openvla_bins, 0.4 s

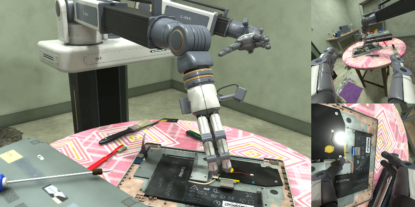R 117 110 559, 20 97 -14, -14 -12 -98, 85, tips 0 -52 146, 12 50 147, -12 50 147. L 289 -181 965, -40 38 -83, -86 14 48, 126, tips 0 75 145, 12 -74 147, -12 -74 147. Camera 367, 0 -94 -34

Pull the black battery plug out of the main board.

124 132 123 128 128 128 173 128 128 128 128 128 128 128 128 128 128 128 128 128 128 128 255 128 128 128 128 128 128 128 128 128
